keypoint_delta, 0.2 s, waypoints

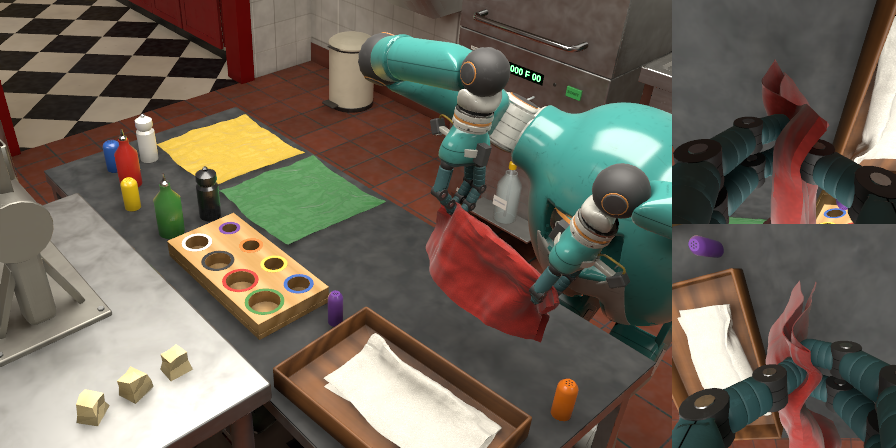R 188 653 977, -14 99 -7, 82 16 56, 0, tips 0 6 141, 12 17 144, -12 15 146. L 322 725 848, -24 95 22, -72 -2 -69, 0, tips 0 7 146, 12 -4 147, -12 -2 147. Base. Camera 902, 0 57 82, 100 0 0

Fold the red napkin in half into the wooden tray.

R490525498513502503511500506t500518487i500485494m500478490 L489486503522510468522511468t500470480i500526485m500524486 B500500500
